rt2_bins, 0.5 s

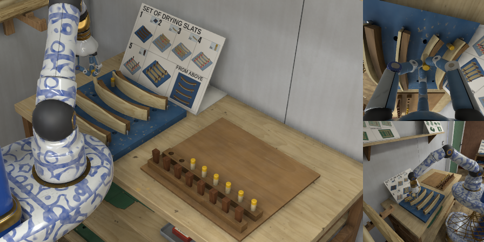R 478 388 147, 11 -5 -99, 93 -35 12, 11, tips 0 -11 144, 14 5 145, -14 6 145. Base. Camera -571 -1032 1240, 59 54 -60, 69 -73 2

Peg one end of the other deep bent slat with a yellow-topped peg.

0 128 140 86 128 128 128 255 128 128 128 128 128 128 128 128 128 128 128 128
